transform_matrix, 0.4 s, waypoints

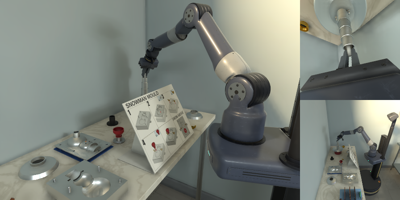R 545 -508 290, 38 -43 -82, 76 65 1, 11. Base. Camera 256 714 504, 19 -94 -29, -98 -20 0
matrix: -0.524 0.764 0.377 0.545 0.628 0.645 -0.434 -0.508 -0.575 0.009 -0.818 0.290; gripper: 0.011
base: 0.000 0.000 0.000

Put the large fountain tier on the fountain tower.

matrix: -0.524 0.764 0.376 0.546 0.629 0.645 -0.435 -0.508 -0.575 0.009 -0.818 0.290; gripper: 0.040
